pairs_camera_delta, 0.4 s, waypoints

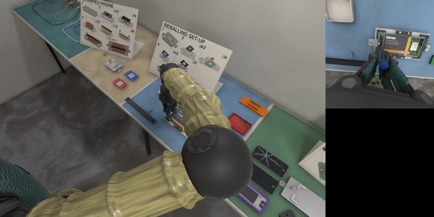R 33 3 937, 0 58 81, 57 66 -48, 8. Base. Camera 856, -1 -58 -81

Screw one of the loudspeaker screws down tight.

position x=-3 y=-5 z=+4 rotation rx=-0.3 ry=+10.5 rz=+14.4 grip=-2 | base forward=+0 left=+0 turn_left=+0.0
